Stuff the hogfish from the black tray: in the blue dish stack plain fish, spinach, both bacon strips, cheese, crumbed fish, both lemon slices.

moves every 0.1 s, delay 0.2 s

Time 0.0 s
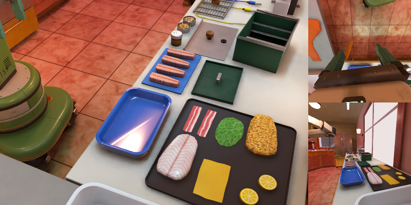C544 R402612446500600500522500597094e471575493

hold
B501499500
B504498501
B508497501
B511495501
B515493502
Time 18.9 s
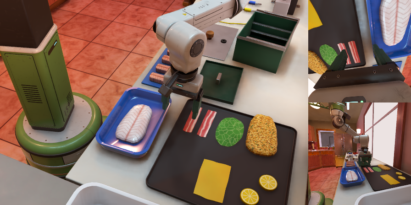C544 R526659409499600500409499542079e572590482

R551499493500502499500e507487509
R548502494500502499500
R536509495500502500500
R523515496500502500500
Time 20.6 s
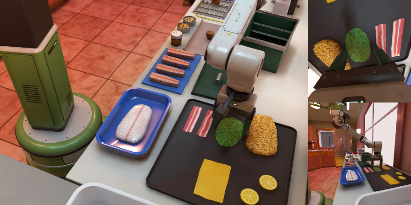C544 R557672404500600501411499546079e573588484

hold
R500501500500500500497
R500501501500500500496
hold
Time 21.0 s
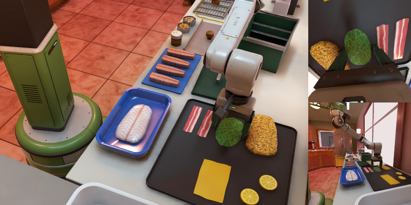C544 R557674404500600500411500546079e572589485

hold
R499501500501500500497
hold
R499501500500500501497
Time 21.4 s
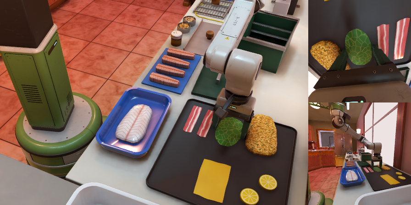C544 R557674404501600500411501546072e572589485

hold
R500501501501500501497
hold
R499501501500500500497
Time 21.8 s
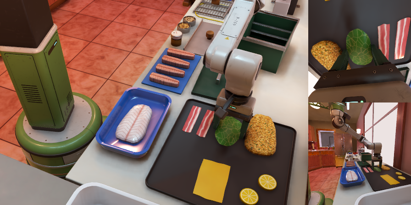C544 R557674404500600500411500546066e572589485

hold
R499501501501500501497
R500501500501500501500
R500501500500500500497
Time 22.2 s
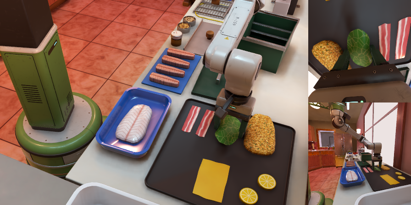C544 R557674404500600500411500546060e572589485

hold
R499501501500500501497
hold
R499501501501500501497
